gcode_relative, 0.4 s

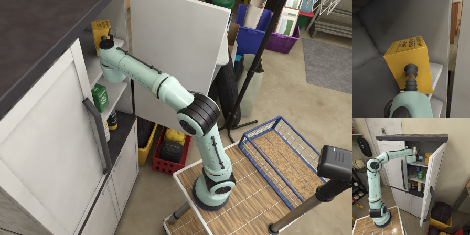R 485 -671 1496, -19 -98 0, -98 19 0, 0. Camera 727 200 2093, -39 -50 -77, -86 50 10

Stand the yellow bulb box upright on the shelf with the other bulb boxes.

G91 G1 X-31.6 Y20.6 Z13.4
